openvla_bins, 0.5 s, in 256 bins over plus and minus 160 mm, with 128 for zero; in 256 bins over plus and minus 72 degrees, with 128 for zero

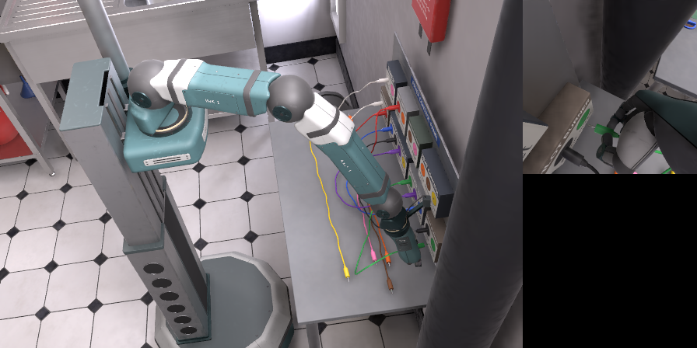R 410 195 1409, 42 10 90, 14 97 -17, 1, tips 18 34 106, 19 57 108, 7 45 63. Camera 1359, -13 -63 -76

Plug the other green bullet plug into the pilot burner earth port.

130 128 128 129 132 130 1 128 128 128 128 128 128 128 128 129
